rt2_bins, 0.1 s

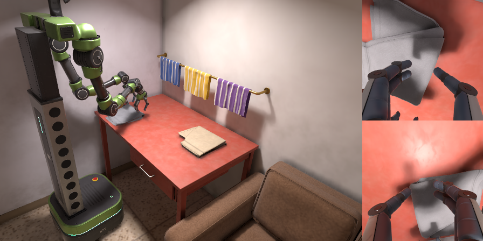R 544 -30 868, -9 0 -100, -99 13 9, 44, tips 0 -31 146, 12 30 147, -12 30 147. L 563 159 867, -9 -2 -100, 99 8 -9, 44, tips 0 31 145, 12 -30 146, -12 -30 146. Base. Camera -499 -1526 1747, 62 62 -47, 72 -69 4

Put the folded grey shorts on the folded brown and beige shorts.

0 132 133 125 129 132 127 166 128 128 128 128 128 128 128 128 128 131 135 126 128 132 131 165 128 128 128 128 128 128 128 128 128 128 128 128
